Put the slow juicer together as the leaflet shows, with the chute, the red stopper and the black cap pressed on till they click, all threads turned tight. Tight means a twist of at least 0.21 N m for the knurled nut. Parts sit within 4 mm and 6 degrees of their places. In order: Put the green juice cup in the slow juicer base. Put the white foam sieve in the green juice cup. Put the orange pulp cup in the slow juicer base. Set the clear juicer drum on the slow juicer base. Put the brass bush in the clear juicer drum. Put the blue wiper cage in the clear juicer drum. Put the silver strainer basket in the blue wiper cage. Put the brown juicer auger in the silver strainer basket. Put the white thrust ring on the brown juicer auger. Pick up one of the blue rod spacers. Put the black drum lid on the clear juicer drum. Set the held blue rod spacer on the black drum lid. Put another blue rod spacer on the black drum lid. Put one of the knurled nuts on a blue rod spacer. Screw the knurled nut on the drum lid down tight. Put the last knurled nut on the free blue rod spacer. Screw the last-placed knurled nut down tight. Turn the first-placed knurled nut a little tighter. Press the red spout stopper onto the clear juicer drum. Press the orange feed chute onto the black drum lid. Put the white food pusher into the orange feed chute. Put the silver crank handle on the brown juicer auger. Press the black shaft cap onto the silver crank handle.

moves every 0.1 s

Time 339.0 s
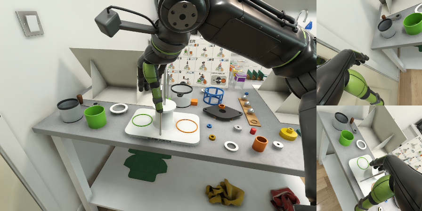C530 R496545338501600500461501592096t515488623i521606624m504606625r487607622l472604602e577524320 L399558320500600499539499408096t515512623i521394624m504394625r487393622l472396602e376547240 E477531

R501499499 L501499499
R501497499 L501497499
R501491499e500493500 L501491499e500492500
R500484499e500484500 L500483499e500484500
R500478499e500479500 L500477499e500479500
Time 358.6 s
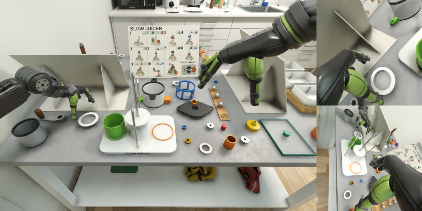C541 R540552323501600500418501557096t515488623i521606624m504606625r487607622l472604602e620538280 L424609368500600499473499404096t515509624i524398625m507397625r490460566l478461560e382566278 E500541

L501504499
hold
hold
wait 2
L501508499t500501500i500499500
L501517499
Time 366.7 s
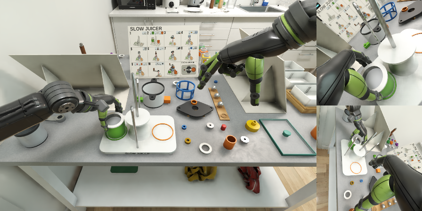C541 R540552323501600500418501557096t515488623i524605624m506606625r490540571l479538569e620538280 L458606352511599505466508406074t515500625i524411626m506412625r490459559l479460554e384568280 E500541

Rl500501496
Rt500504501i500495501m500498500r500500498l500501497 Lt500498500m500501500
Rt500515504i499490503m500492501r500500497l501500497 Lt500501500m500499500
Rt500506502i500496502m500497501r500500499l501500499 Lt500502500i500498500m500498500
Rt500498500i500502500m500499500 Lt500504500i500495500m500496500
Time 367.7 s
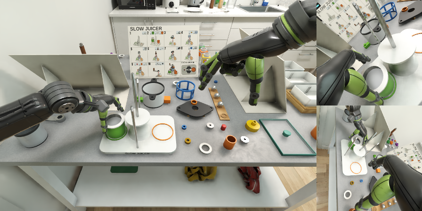C541 R540552323501600500418501557096t515491624i524602625m506603625r490540566l479539560e620538280 L458606352511599505466509406096t515510624i524400626m507397626r490460564l478461557e384568280 E500541

R521506503500507500500 L500479499i500498499r500500502l500500501
R535510506500511500500 L500467497l500500501
R545513507500514500500 L498461492499500501500
R549514508500516500500 L494458485499500502500
R550515509500517500500 L491456478499500503500
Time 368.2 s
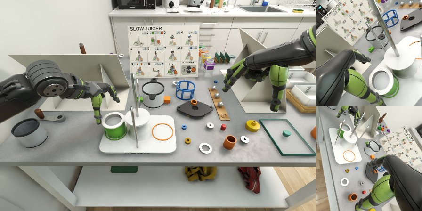C541 R559558327501600499432501573096t515491624i524602625m506603625r490540566l479539560e628544268 L457590349509599505466508406095t515509624i523401627m507396626r490460566l478461560e383562281 E500541

R550515510500517500500 L489456473498500503500e492476492
R550515510500517500500 L487456471498501503500
R550515509500517499500 L487456471498501503500
R549515509501517499500 L487456471498500503500
R549515510501517499500 L488456472498500503500
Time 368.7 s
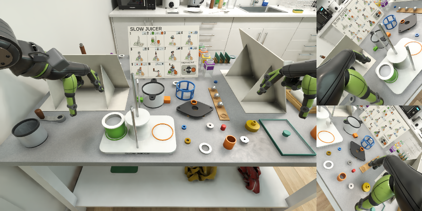C541 R586568333501600499458501591096t515491624i524602625m506603625r490540566l479539560e633550253 L450566335504600502466503406095t515509624i523402627m507396626r490460566l479461560e379551276 E500541

R550515510500517499500 L488458473498500503500
R550515509500517500500 L489463476498500503500
R549516509500517500500 L491471481498500502500
R549515509500517499500 L495481488
R549515510501517499500 L497492495499500501500
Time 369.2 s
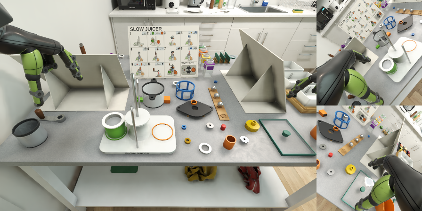C541 R614577338501600498489502599096t515491624i524602625m506603625r490540566l479539560e635552246 L445549324499600500466500406095t515509624i523402627m507396626r490460566l479461560e379544275 E500541

R550515510501517500500
R549515510500516500500
R549515510500516499500
R549515510501517499500 L499499499
R549515510501517499500
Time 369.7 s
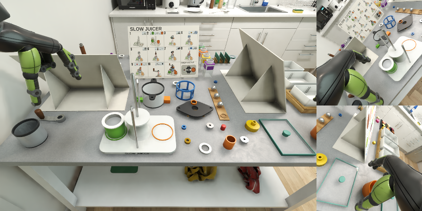C541 R642586344500600498520501598096t515491624i524602625m506603625r490540566l479539560e635553247 L445549323499600499466499406095t515509624i523402627m507396626r490460566l479461560e379543275 E500541

R548515510500517499500e498498513 Le501500500
R547515510500517499500
R546514510501516499500
R535518507500512499500
R518520504501507499500
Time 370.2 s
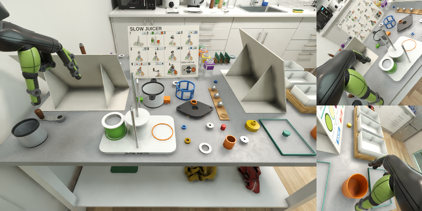C541 R666595349500600498547502588096t515491624i524602625m506603625r490540566l479539560e633553256 L445549323499600499466499406095t515509624i523402627m507396626r490460566l479461560e379543275 E500541

R504517501
R499507499
hold
hold
hold
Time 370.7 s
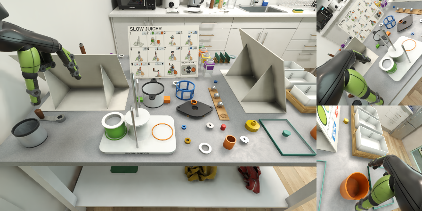C541 R668600349501600499549501587096t515491624i524602625m506603625r490540566l479539560e633554256 L445549323499600499466499406095t515509624i523402627m507396626r490460566l479461560e379543275 E500541

hold
hold
R498498500
L498500499
hold
hold
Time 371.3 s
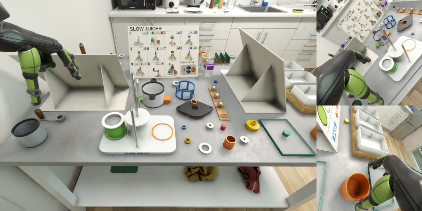C541 R668600349501600499549501587096t515491624i524602625m506603625r490540566l479539560e632554256 L445549323499600499466499406095t515509624i523402627m507396626r490460566l479461560e379543275 E500541

L499499498
R499499499
R498508498
R498518498
R499521498
R499520498
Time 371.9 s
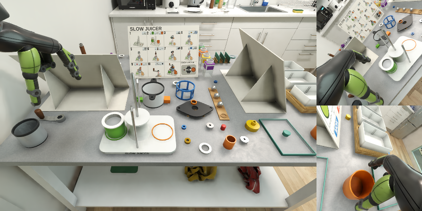C541 R667608349501600499549501587096t515491624i524602625m506603625r490540566l479539560e633556256 L445549323499600499466499406095t515509624i523402627m507396626r490460566l479461560e379543275 E500541

R499518499500500500500
R499515499
R498508499
hold
hold
hold
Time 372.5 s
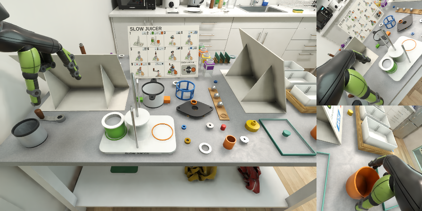C541 R667614349501600498549501587096t515491624i524602625m506603625r490540566l479539560e632557256 L445549323499600499466499406095t515509624i523402627m507396626r490460566l479461560e379543275 E500541

hold
Rt500507501i500496500m500495500
hold
Rt500506500i500496499m500495500
Rt500504500i500496500m500495500
Rt500503500i500495500m500495500
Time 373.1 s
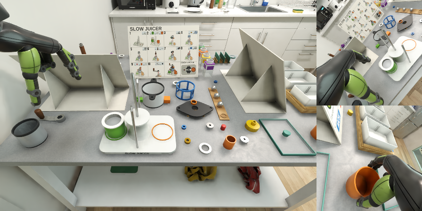C541 R667614349501600498549501587081t515499625i524596625m506596625r490540566l479539560e632557256 L445549323499600499466499406095t515509624i523402627m507396626r490460566l479461560e379543275 E500541

Rt500504500i500494500m500495500
Rt500504500m500495500
Rt500504500i500495500m500495500
Rt500499500i500500501m500495500
Rt500505500i500497500m500499500
Rt500511501i500495500m500497500r500501498l500500498
Rt500516501i500493500m500495500r500500497
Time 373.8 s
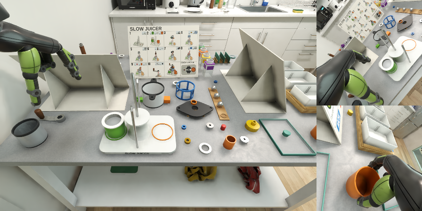C541 R667614349501600498549501587073t515502625i524590625m506591625r490540565l479539559e632557256 L445549323499600499466499406095t515509624i523402627m507396626r490460566l479461560e379543275 E500541

Rr500500497l501500497
Rt500514500i499492500m500493499r500500497
Rr500500497l501501497
Rt501513500r500500497
hold
R499496499t501514500m500494500r500501497l500500498
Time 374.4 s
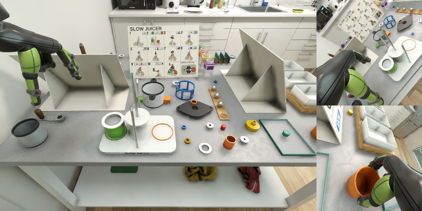C541 R667614349501600498549501587072t515502625i524590625m506590625r490540560l479540554e632557256 L445549323499600499466499406095t515509624i523402627m507396626r490460566l479461560e379543275 E500541

R499483499
R499467499
R498453499r499501498l500501498
R496446499500499500500
R486447500500498500500
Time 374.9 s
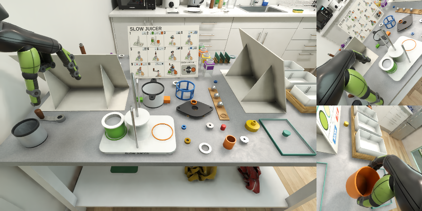C541 R666593349501600499549501587072t515503625i524590625m506590625r490541557l479541551e633554256 L445549323499600499466499406095t515509624i523402627m507396626r490460566l479461560e379543275 E500541

R474454500499496500500r500502499l500501499
R459470500499494500500
R449484500500492500500e501496493
R445493500500491500500e501496493
R443497501500491500500
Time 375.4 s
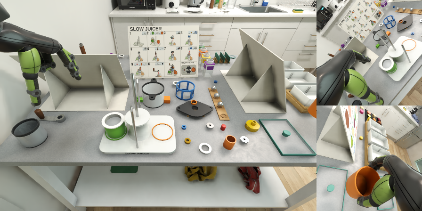C541 R642582350502600499537501593072t515503625i524590625m506590625r490543556l478542551e633551254 L445549323499600499466499406095t515509624i523402627m507396626r490460566l479461560e379543275 E500541

R443499500500491501500
R444499500500491501500
R444499501500491500500
R443499501500491500500
R443499500500491501500
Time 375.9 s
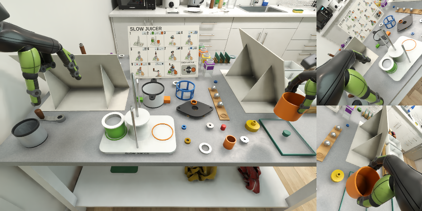C541 R615582351502600499523500597072t515503625i524590625m506590625r490543556l478542551e632551257 L445549323499600499466499406095t515509624i523402627m507396626r490460566l479461560e379543275 E500541

R444498500500492501500
R444498500499492500500e493496520
R444499500499491500500e491494523
R444498501500491501500e490496524
R444498501500491501500e488497526
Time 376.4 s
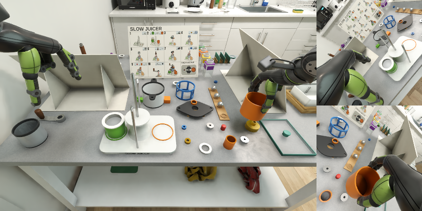C541 R581582351501600499505501600072t515503625i524590625m506590625r490543556l478542551e628550268 L445549323499600499466499406095t515509624i523402627m507396626r490460566l479461560e379543275 E500541

R444499500500491500500e485494528
R444499500500491500500
R444498500500491500500
R444498501500492501500
R445499501500492501500
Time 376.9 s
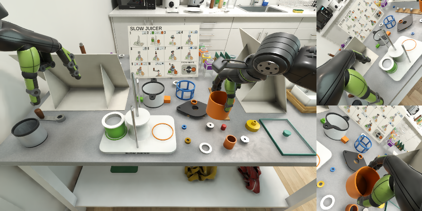C541 R554582352501600499490501600072t515503625i524590625m506590625r490543556l478542551e618547285 L445549323499600499466499406095t515509624i523402627m507396626r490460566l479461560e380543275 E500541

R445499500500491500500
R445499500501491500500e469493529
R445499500501491501500
R445498500500491501500
R446500500500491500500
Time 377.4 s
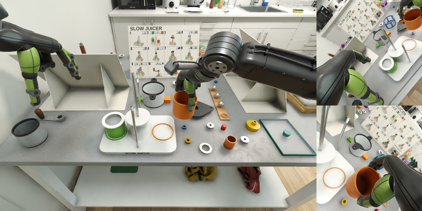C541 R520582353501600499472501596072t515503625i524590625m506590625r490543556l478542551e600544300 L445549323499600499466499406095t515509624i523402627m507396626r490460566l479461560e380543275 E500541

R449507500500492500500
R456517500500493501500
R475533499e482516510
R493544499501499501500e497521503
R501540499e503521500
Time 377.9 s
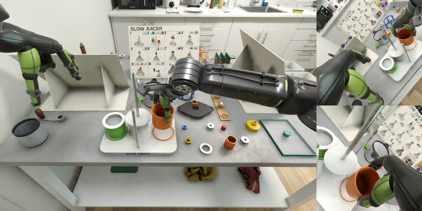C541 R505598353501600499464501593072t515503625i524590625m506590625r490543556l478542551e588551308 L445549323499600499466499406095t515509624i523402627m507396626r490460566l479461560e380543274 E500541

R502529498e501515500
R501515499
R501504499
hold
hold
hold
